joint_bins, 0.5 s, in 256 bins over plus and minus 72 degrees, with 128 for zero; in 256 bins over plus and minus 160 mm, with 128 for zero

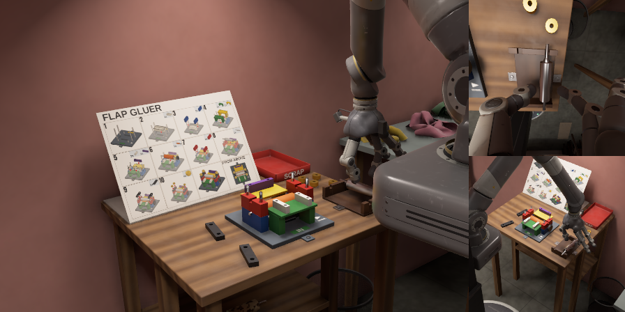R joints 15 43 -23 109 15 38 33, 490 -295 80, 0 -4 -100, -11 -99 4, 40, tips 0 -32 176, 30 122 159, 0 30 178, -30 125 157. Torso joints 797. Base. Camera -238 735 547, 74 -60 -32, -64 -77 -4

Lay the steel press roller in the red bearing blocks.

131 135 132 127 133 121 128 68 128 128 128 128 128 128 128 128 128 128 128 128 128 128 128 128
